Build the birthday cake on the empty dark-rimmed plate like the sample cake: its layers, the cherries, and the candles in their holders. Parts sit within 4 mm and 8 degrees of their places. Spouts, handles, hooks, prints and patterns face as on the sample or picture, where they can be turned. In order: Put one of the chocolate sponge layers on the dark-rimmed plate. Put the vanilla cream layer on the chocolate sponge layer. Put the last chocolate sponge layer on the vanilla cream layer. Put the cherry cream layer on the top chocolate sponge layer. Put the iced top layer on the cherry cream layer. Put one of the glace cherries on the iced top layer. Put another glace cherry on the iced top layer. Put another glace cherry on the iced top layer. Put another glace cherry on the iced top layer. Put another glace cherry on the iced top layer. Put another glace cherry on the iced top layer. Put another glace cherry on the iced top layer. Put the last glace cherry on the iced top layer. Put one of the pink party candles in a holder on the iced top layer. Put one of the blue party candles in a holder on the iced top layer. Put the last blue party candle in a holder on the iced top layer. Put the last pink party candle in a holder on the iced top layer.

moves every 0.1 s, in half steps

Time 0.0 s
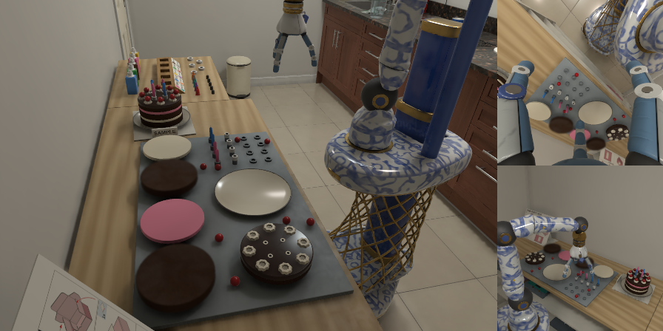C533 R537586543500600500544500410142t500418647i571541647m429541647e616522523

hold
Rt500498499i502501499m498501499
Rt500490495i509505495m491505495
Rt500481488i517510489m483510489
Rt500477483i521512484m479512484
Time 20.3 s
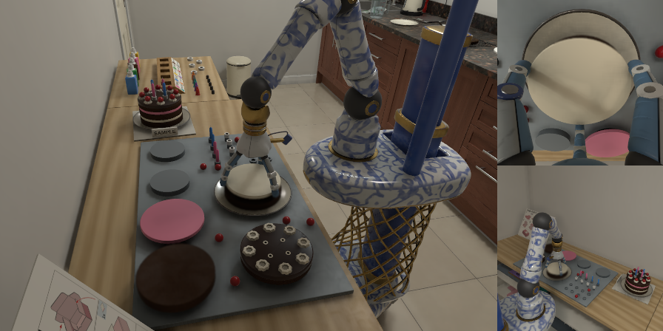C533 R508642457500600500469500405142t500416645i573541646m428540646e559529498

R500514500501500501500
R499514499
R499512499t500505502i494497503m504496503
Rt500502501i498499501m501499501
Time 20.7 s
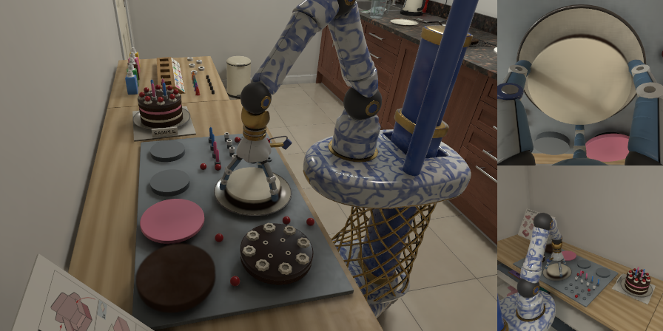C533 R508645457500600501469501405142t500416645i573541646m427541646e558530496

Rt500499500i501500500m500501500
Rt500499500i501500499m500501500
Rt500498499i502501498m499501499
Rt500498499i502501498m498501499
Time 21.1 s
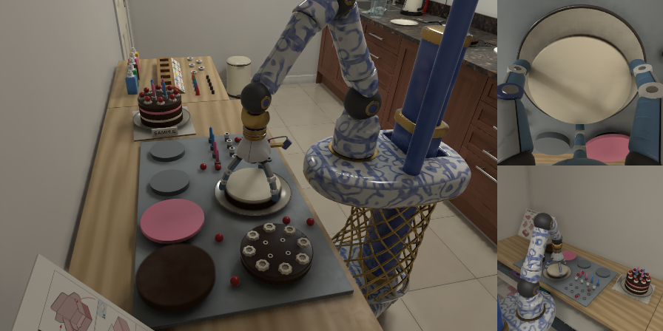C533 R508645457500600501469500405142t500414645i574542644m426542645e557530496

Rt500495496i505503496m495503496
Rt500493495i506504495m494504495
Rt500495497i504503497m495503496
Rt500498499
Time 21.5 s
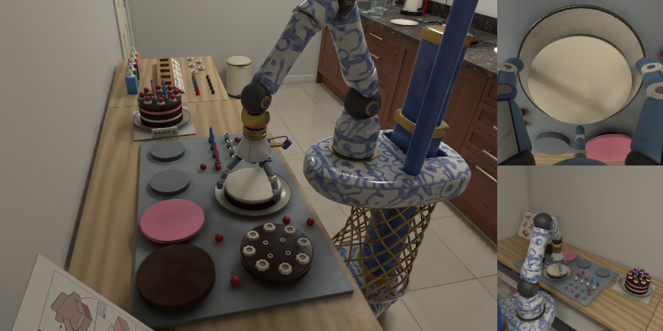C533 R508645457500600501469500405142t500407640i580546640m420546640e558530496

Ri500501500
hold
Rt500501500
hold
hold
Rm501500500
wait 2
R500490500
R499478499t500495497i504502497m496502497
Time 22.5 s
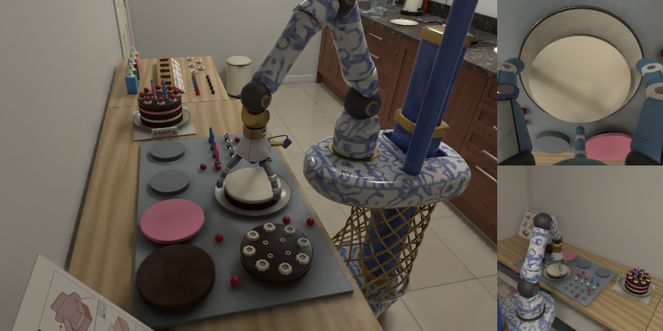C533 R508643457500600501469501405142t500408640i580546640m421546640e558530497

R487470496t500494496i505503496m494503496
R470468488
R444476478
R421484470
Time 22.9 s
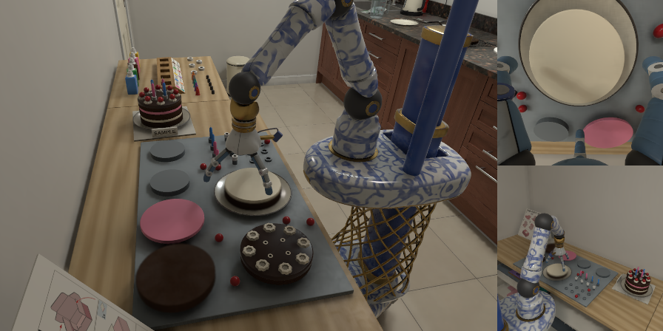C533 R499637453500600501469501405142t500402636i584549636m415549637e556531496

R410492464
R404496462
R401500462499500501500
R403504463
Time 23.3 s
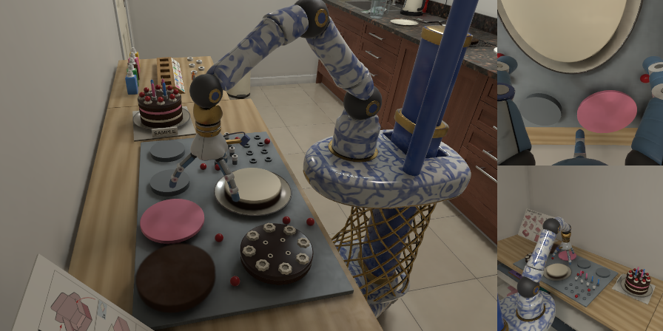C533 R477637445501600501469501405142t500402636i585549636m415549637e541542490

R406508463499498501500
R411508466
R423508471
R440508476
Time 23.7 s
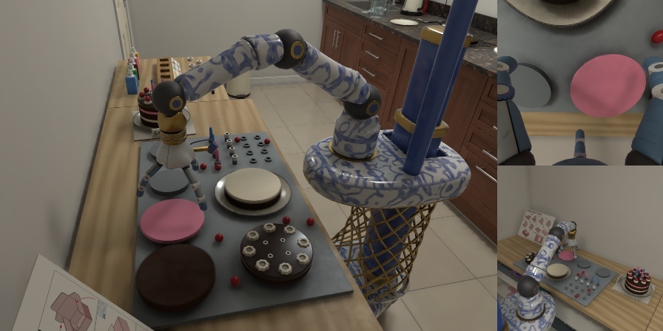C533 R459638438501600501470501405142t500402636i585549636m415549637e528560482

R458506483
R476502491
R490500496
R497500497499500501500
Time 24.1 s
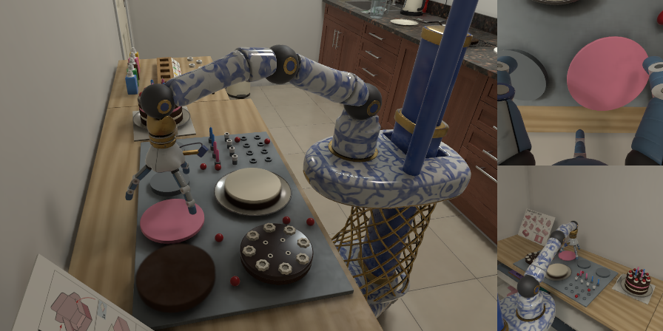C533 R455639436500600501470501405142t500402636i585549636m415549637e524568479

hold
hold
hold
B500504500
B500513500
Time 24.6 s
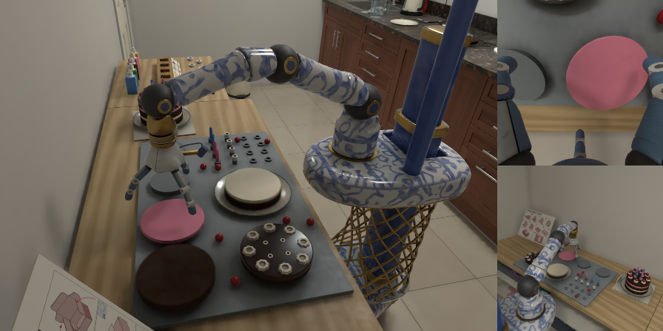C533 R455639436500600500470500405142t500402636i585549636m415549637e524568478

R501500499 B500522500
B499530500
B499536500
B499541500
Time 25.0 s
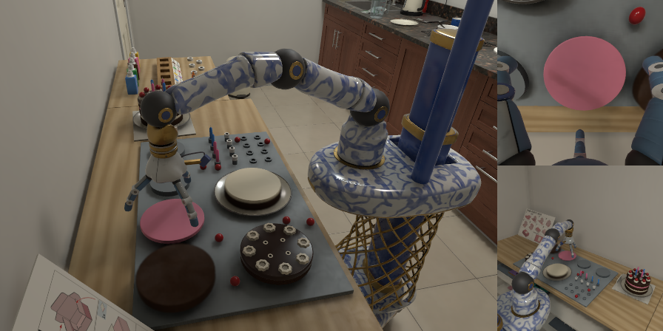C533 R458639423500600500470500405142t500402636i585549636m415549637e527568466

B499545501
B499548501
B499548501
B500547500
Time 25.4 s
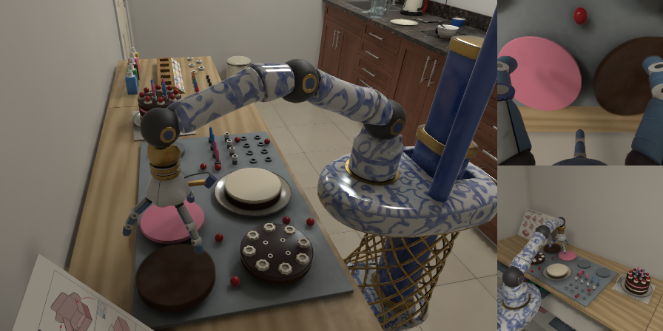C533 R463639402500600500470500405142t500402636i585549636m415549637e532568446

B500544500
B499539500
B499533501
B499526500
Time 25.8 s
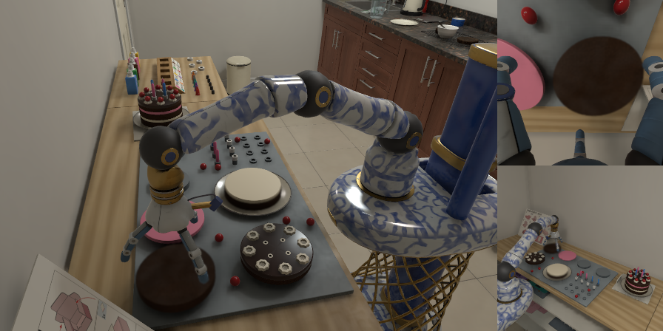C533 R467639385500600500470500405142t500402636i585549636m415549637e535568429

B500518500
B500509500
hold
hold
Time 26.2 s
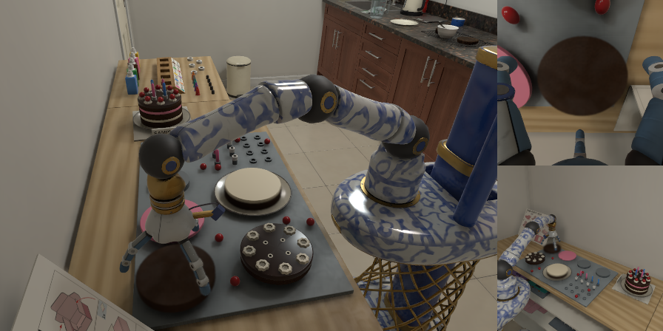C533 R468639380500600500470500405142t500402636i585549636m415549637e536568424

hold
hold
hold
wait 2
R500508497
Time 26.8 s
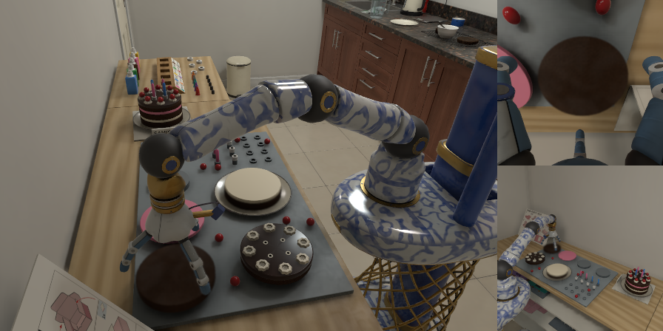C533 R467639381500600500470500405142t500402636i585549636m415549637e536568424

R498518493
R498532493500502500500
R501544496
R501548499
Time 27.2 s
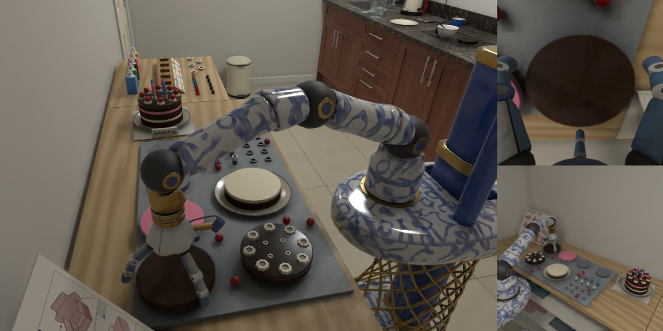C533 R467647379500600500469500405142t500402636i585549636m415549637e535571423

R500544500
R500532500
R500518500t500503502i498499502m503499502
Ri497498502m504498503
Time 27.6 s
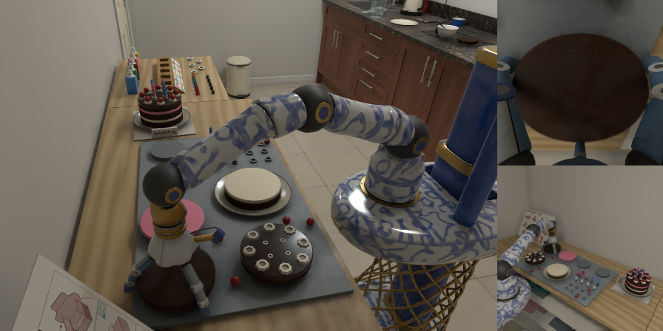C533 R467653379500600500469500405142t500403637i584549637m416548637e535573422

R500498500t500506503i493496504m508495505
R500496500t500508504i488493506m512493506
R500496500t500507504
R500496500t500505503i493496504m507496504
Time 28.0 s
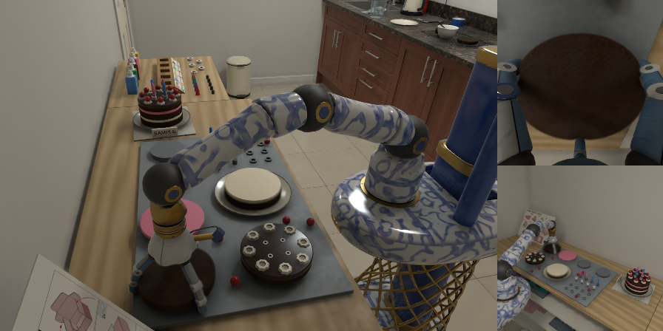C533 R467653379500600500469500405142t500410641i576544641m425543642e535573422

R500496500t500509505i491495506m509495506
R500496500t500512506i490494507m511494506
R500496500t500511506i489494507m511494506
R500494500t500510504i488493505m511494505
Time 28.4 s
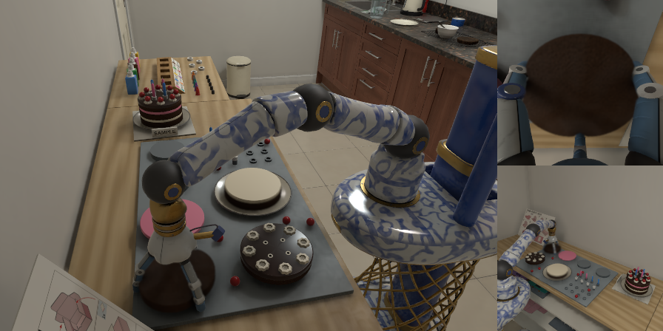C533 R467651379500600500469500405142t500420646i570540647m432539647e535572422

R500492500t500507503i490494504
R500494500t500504502i494496503m505497503
Rt500503501i496497502m504498501
Rt500505501i495497502m505497501
Rt500509502i489494503m511494502
hold
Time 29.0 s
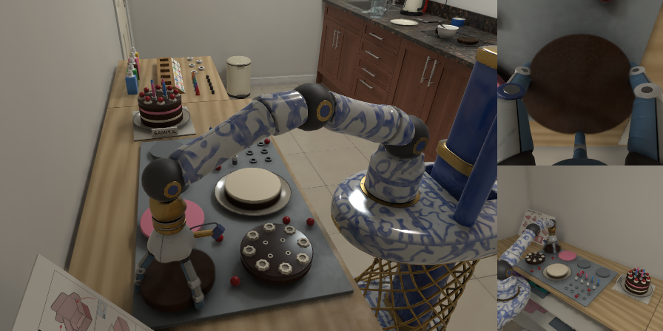C533 R467650379500600500469500405135t500424648i566538648m436537648e535572423

Rt500505501i492495502m507496501
Rt500503500i496497501m503498500
Rt500501500i498499500m501499500
Rm501499500
Ri497498500m502499500
R500496500t500503500i497498500m502499500
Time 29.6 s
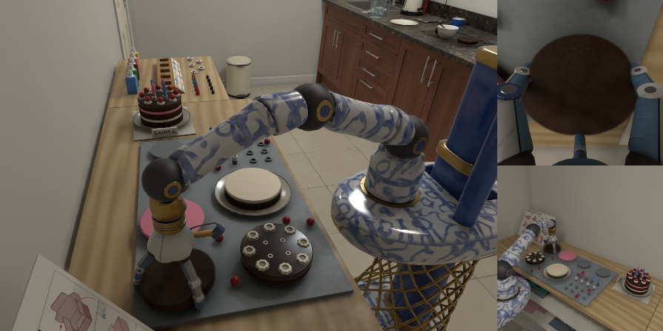C533 R467650379500600500469500405138t500422647i567539646m434538647e535572423

R500484500t500503500i497498501m502499501
R501470501
R503456503
R503448506
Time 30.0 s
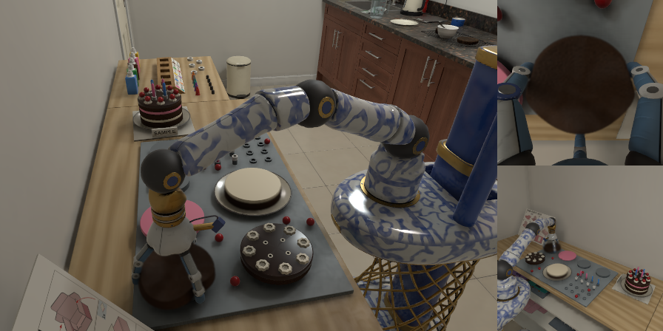C533 R468644379500600500469500405140t500422646i568540646m433539646e536570423

R508448515i497498501
R515452528
R522460543t500502501
R529466557
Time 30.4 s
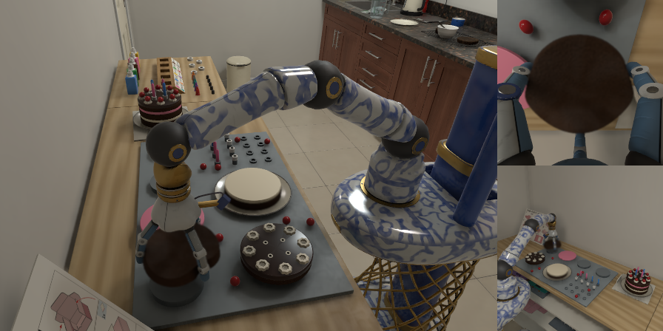C533 R470635385499600500469500405140t500422646i569540646m433539646e540560428

R536472570
R543478579
R548486586
R548492592
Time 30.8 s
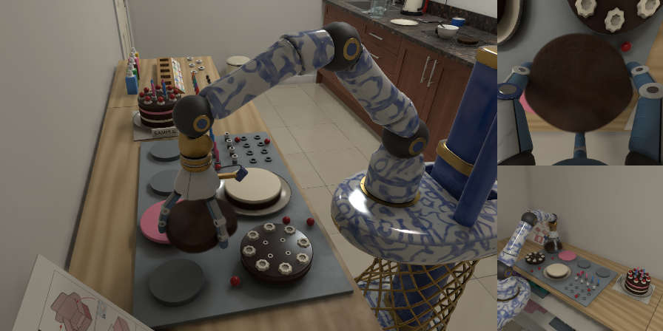C533 R479630402499600500469499405141t500422646i569540646m433539646e549544440

R549498593
R549502593
R548506592
R548508592
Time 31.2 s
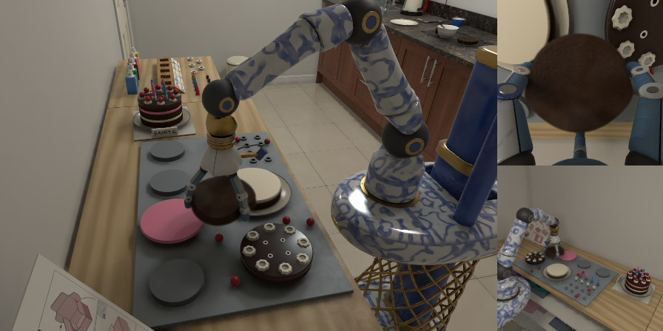C533 R490631423499600499469499405141t500422646i569540646m433539646e561534450

R549510593
R549512593
R546514591
R542514584
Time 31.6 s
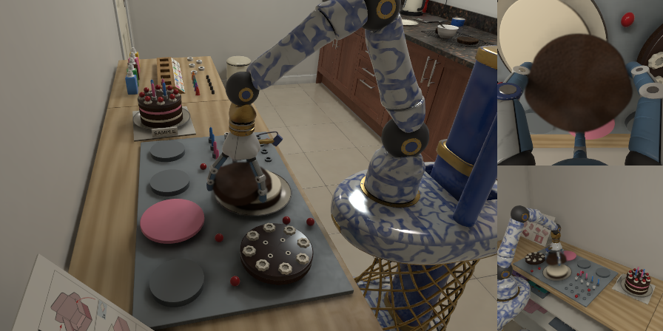C533 R501634444499600499469499405141t500422646i569540646m433539646e570529457

R536512570
R528510554
R518508536
R511504521
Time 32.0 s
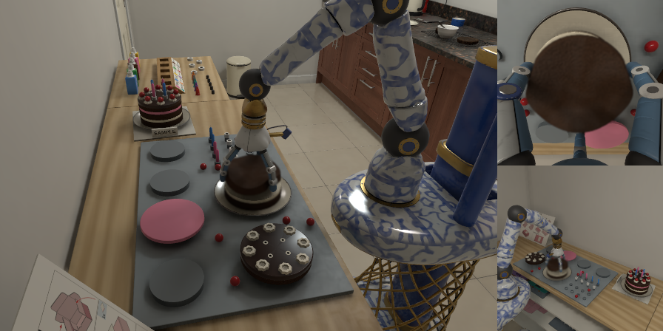C533 R507636456500600499469499405141t500422646i569540646m433539646e575527460

hold
R501498501503500500500
hold
hold
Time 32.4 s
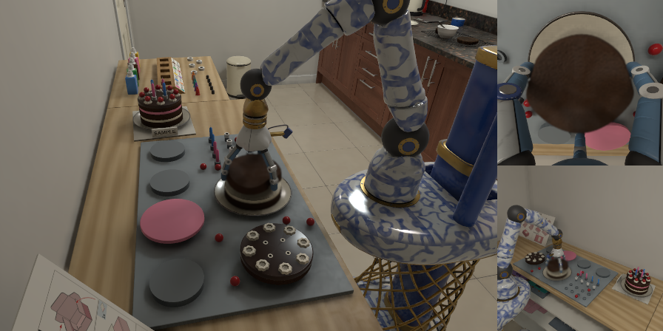C533 R508637457500600500469500405141t500422646i569540646m433539646e575527460

hold
hold
R501510499
R504520498499500499500
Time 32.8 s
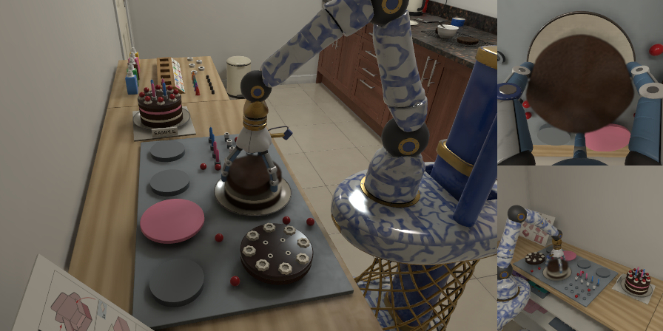C533 R508638457500600500469500405141t500422646i569540646m433539646e575527460

R503520500
R500516500m502499500
R500510500t500498499i501501500m498501499
Rt500490496i508505496m491505496
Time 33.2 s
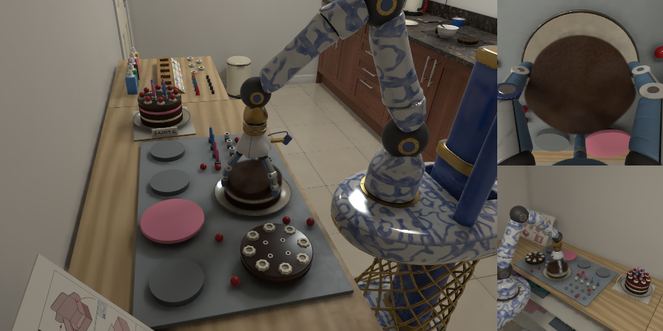C533 R508641457501600500469500405142t500419645i571541645m430540645e572528460

Rt500486494i512507494m487507494
Rt500488494i510505494m489506494
Rt500492496i507503496m492505495
Rt500497498i502501498m497502498
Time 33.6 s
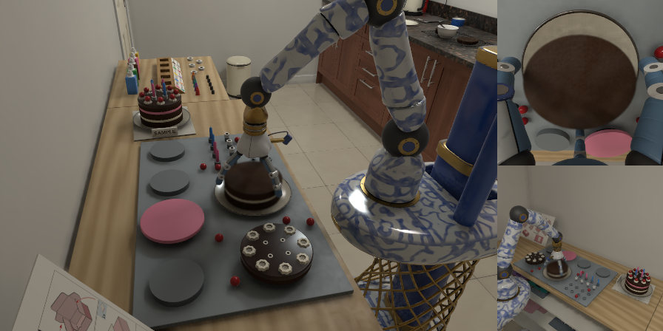C533 R508641457500600500469500405142t500404638i582547639m417548639e572528460

Rt500501500m500501500
Rm501500501
Rt500501501i500500501
Rm501499500
hold
Ri499500500
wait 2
R500488500
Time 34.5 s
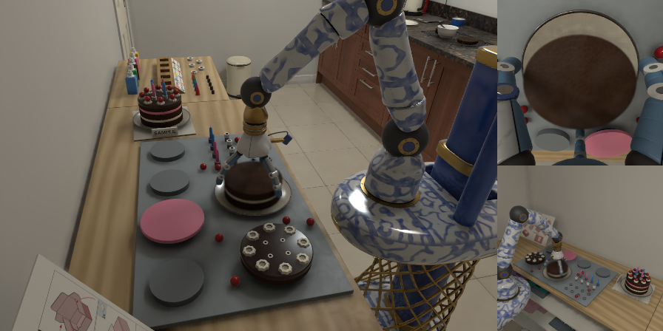C533 R508641457500600500469500405142t500406639i581547639m419547639e572528460

R500474500t500502501i498499501m501500501
R499464499t500504502i497498502m502499502
R494460495t500510505i488493506m511493506
R477468484t500501500i500499500m501499501
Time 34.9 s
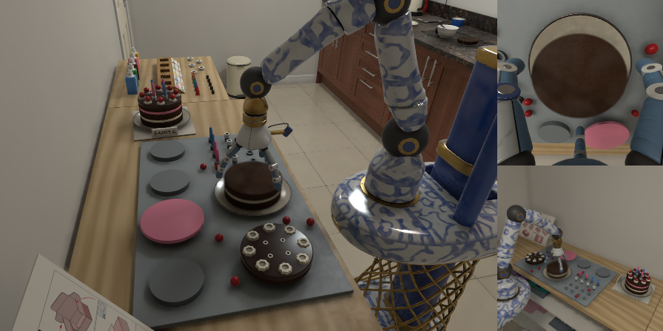C533 R508634457500600500469500405142t500410642i577545641m422545641e576526459

R457480470t500506503i492495504m509495505
R435496458t500496498i505503498m496503498
R422506448
R413512443
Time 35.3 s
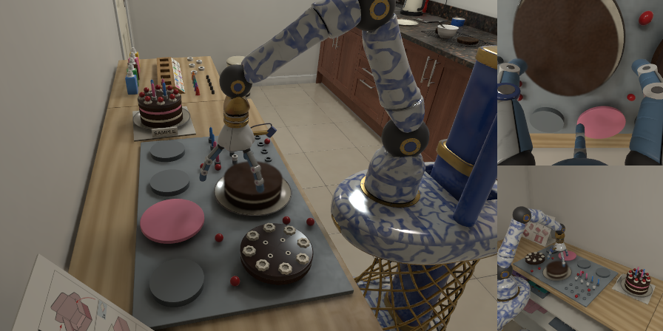C533 R495632448501600500469501405142t500410641i577545642m423545642e566531458

R413516443
R415520444
R416522443499500504500
R416522443
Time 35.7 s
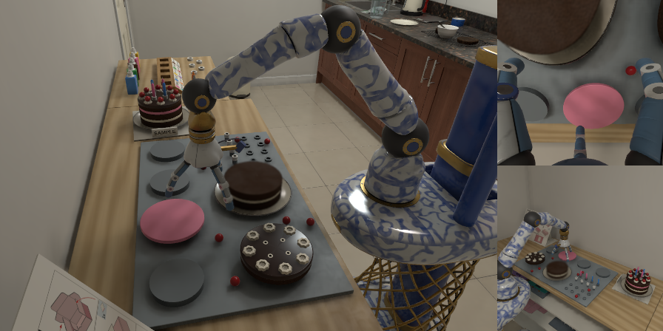C533 R476636435501600500469501405142t500408640i579546641m421546641e549543453

R421522447
R431522457
R447518466
R464510477
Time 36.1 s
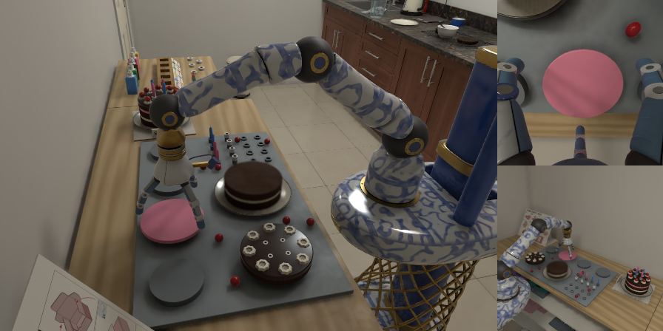C533 R461641425500600500469500405142t500408640i579546641m421546641e537557447

R480506486
R491504495
hold
hold
